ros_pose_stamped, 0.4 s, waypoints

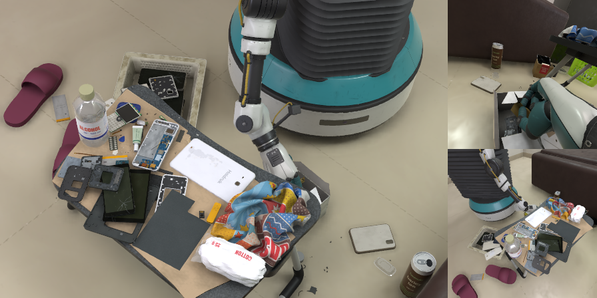R 472 -167 106, 19 43 -88, 97 8 24, 0, tips 17 39 106, 19 52 107, 7 45 65, -10 42 58, -22 41 53. Camera 1507 -549 1716, -59 10 -80, 14 99 3
pose: {position: {x: 0.4725, y: -0.1667, z: 0.1061}, orientation: {x: -0.638, y: -0.731, z: -0.230, w: 0.074}}
gripper: {position: 0.0000}
thumb: {thumb_x: 0.0167, thumb_y: 0.0388, thumb_z: 0.1061}
index: {index_x: 0.0192, index_y: 0.0523, index_z: 0.1074}
middle: {middle_x: 0.0065, middle_y: 0.0447, middle_z: 0.0648}
ring: {ring_x: -0.0102, ring_y: 0.0418, ring_z: 0.0582}
little: {little_x: -0.0216, little_y: 0.0406, little_z: 0.0528}

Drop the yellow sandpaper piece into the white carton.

pose: {position: {x: 0.4727, y: -0.1667, z: 0.1062}, orientation: {x: -0.637, y: -0.732, z: -0.230, w: 0.074}}
gripper: {position: 0.0150}
thumb: {thumb_x: 0.0167, thumb_y: 0.0246, thumb_z: 0.1051}
index: {index_x: 0.0162, index_y: 0.0717, index_z: 0.1074}
middle: {middle_x: 0.0065, middle_y: 0.0436, middle_z: 0.0723}
ring: {ring_x: -0.0102, ring_y: 0.0407, ring_z: 0.0646}
little: {little_x: -0.0217, little_y: 0.0396, little_z: 0.0561}
